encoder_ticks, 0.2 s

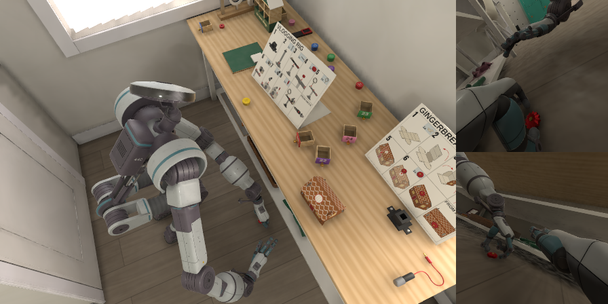R joints 14 43 -18 61 19 60 28, 370 -515 63, 61 33 -72, 73 10 67, 25, tips 72 128 92, 38 177 119, 7 170 142. L joints 76 -3 -92 59 54 -29 -32, 480 -340 14, 0 -3 -100, 4 100 -3, 32, tips 24 -22 136, 24 -94 137, 9 -54 93. Torso joints 69. Base. Camera 91 -842 1915, 22 48 -85, 84 -54 -9
2208,2542,1847,2745,2263,2735,2370,25,72,128,92,38,177,119,7,170,142,2918,2016,1006,2715,2667,1724,1689,32,24,-22,136,24,-94,137,9,-54,93,69,0,0,2048

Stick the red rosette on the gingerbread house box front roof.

2208,2542,1847,2745,2262,2736,2371,25,72,128,92,38,177,119,6,170,142,2915,2008,1003,2692,2683,1736,1669,32,23,-22,136,24,-94,137,9,-54,92,69,0,0,2048
